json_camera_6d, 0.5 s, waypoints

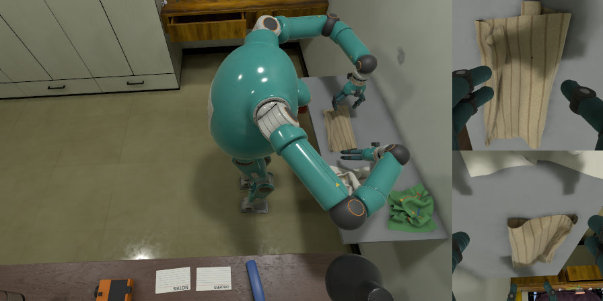R 554 16 1056, 2 0 100, -100 4 2, 119, tips 0 -69 145, 12 67 147, -12 67 146. L 553 -207 1180, 5 54 84, 100 -1 -5, 69, tips 0 43 146, 12 -44 147, -12 -43 147. Base. Camera 1840, -5 -53 -85
{"right": {"position": [0.554, 0.016, 1.056], "rotation": [0.038, 0.999, -0.003, -0.999, 0.038, 0.019], "gripper": 0.119, "thumb": [0.000, -0.069, 0.145], "index": [0.012, 0.067, 0.147], "middle": [-0.012, 0.067, 0.146]}, "left": {"position": [0.553, -0.207, 1.180], "rotation": [0.015, -0.843, 0.538, 0.999, -0.012, -0.048], "gripper": 0.069, "thumb": [0.000, 0.043, 0.146], "index": [0.012, -0.044, 0.147], "middle": [-0.012, -0.043, 0.147]}, "base": [0.000, 0.000, 0.000]}

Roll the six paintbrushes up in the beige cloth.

{"right": {"position": [0.554, 0.015, 1.056], "rotation": [0.038, 0.999, -0.003, -0.999, 0.038, 0.019], "gripper": 0.119, "thumb": [0.000, -0.068, 0.145], "index": [0.012, 0.067, 0.147], "middle": [-0.012, 0.067, 0.146]}, "left": {"position": [0.561, -0.154, 1.171], "rotation": [0.028, -0.839, 0.543, 0.999, -0.001, -0.053], "gripper": 0.072, "thumb": [0.000, 0.045, 0.146], "index": [0.012, -0.044, 0.147], "middle": [-0.012, -0.044, 0.146]}, "base": [0.000, 0.000, 0.000]}
